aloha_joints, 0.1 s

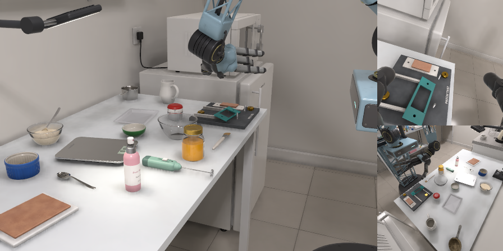R joints -24 37 -18 123 115 -63 49, 582 -176 222, -3 -91 -40, -97 -7 22, 132, tips 0 -79 176, 30 119 162, 0 76 179, -30 119 162. Torso joints 482. Camera 264 1147 492, 32 -89 -34, -94 -34 0
[-0.413, 0.640, -0.319, 2.143, 2.000, -1.091, 0.862, 0.87, 0.000, -0.079, 0.176, 0.030, 0.119, 0.162, 0.000, 0.076, 0.179, -0.030, 0.119, 0.162, 0.482]

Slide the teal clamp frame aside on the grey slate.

[-0.358, 0.580, -0.313, 2.192, 1.970, -0.928, 0.919, 0.77, 0.000, -0.073, 0.175, 0.030, 0.124, 0.157, 0.000, 0.065, 0.178, -0.030, 0.124, 0.157, 0.482]
